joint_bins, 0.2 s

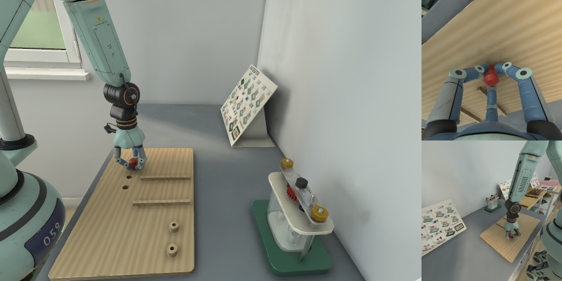R joints -42 26 135 -12 15 24, 248 231 31, 0 1 -100, 87 49 1, 12, tips 0 -14 146, 12 7 145, -12 7 146. Torso joints 313. Base. Camera 438 -409 492, 9 86 -49, 100 -8 4

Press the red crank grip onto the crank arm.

128 128 128 128 128 128 0 128 128 128 128 128 128 128 128 128 128 128 128 128
